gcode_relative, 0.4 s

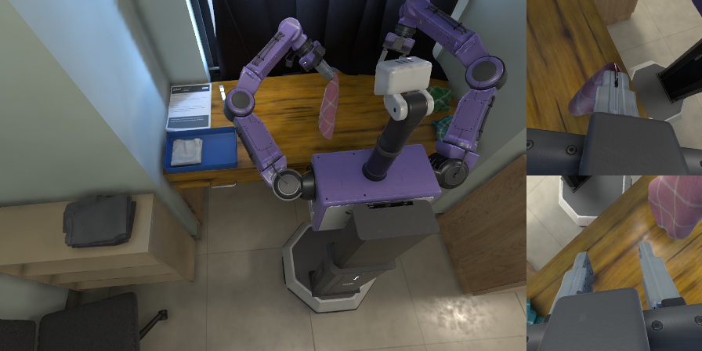R 494 -175 349, -45 32 -83, 54 84 3, 50. L 492 38 355, -40 -67 -63, -86 51 1, 2. Base. Camera -342 318 1179, 47 0 -88, -8 -100 -4

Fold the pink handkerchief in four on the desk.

T1 G91 G1 X9.0 Y-18.3 Z-22.6 A2.8 B5.7 C-13.8 S49.7
T2 G91 G1 X9.2 Y13.3 Z25.8 A10.0 B-6.4 C0.1 S0.2
